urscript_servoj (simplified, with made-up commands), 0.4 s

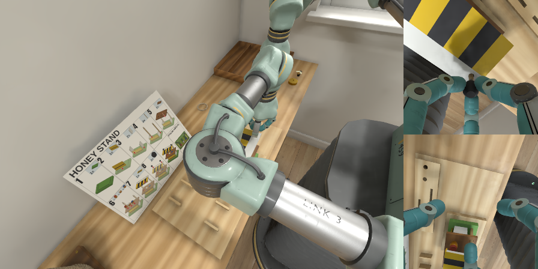R joints 115 45 -109 109 -105 102 45, 465 -230 282, 0 0 -100, -96 28 0, 69, tips 0 -42 147, 37 22 146, -37 21 147. L joints 94 8 -89 102 -122 110 40, 422 -46 222, 0 0 -100, 95 -31 0, 13, tips 0 14 146, 12 -8 145, -13 -7 146. Torso joints 365. Base. Camera 328 350 728, 39 -46 -80, -84 -54 -10
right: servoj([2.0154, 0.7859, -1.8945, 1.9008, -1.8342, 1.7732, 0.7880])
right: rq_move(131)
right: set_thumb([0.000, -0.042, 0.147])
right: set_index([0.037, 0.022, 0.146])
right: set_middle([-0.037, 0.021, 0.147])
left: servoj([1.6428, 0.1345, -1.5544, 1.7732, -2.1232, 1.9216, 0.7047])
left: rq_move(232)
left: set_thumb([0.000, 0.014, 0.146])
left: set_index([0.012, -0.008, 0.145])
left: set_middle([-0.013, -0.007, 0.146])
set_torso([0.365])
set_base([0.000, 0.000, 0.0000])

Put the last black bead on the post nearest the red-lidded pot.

right: rq_move(130)
right: set_thumb([0.000, -0.043, 0.147])
right: set_index([0.038, 0.022, 0.146])
left: servoj([1.6206, 0.1327, -1.5689, 1.7673, -2.1395, 1.9042, 0.7084])
left: rq_move(255)
left: set_thumb([0.000, 0.004, 0.142])
left: set_index([0.002, -0.001, 0.140])
left: set_middle([0.000, 0.000, 0.139])
set_base([0.000, 0.000, 0.0002])
